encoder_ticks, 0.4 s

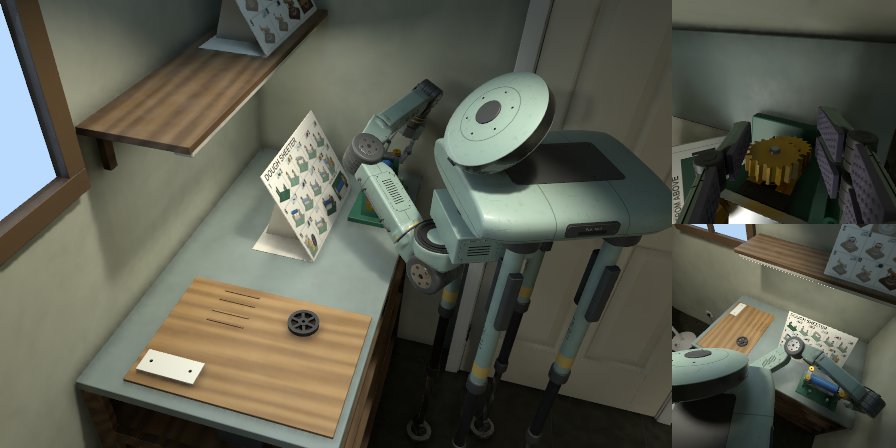R joints 56 118 88 81 82 103 -27, 200 -583 122, 31 -18 -94, -89 30 -35, 53. Torso joints 587. Base. Camera 653 1026 1082, -13 -78 -61, -99 14 3
2687,3393,3048,2966,2985,3215,1746,53,587,0,0,2048

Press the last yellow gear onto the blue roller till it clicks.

2720,3404,3080,2947,3000,3231,1636,20,587,0,0,2048
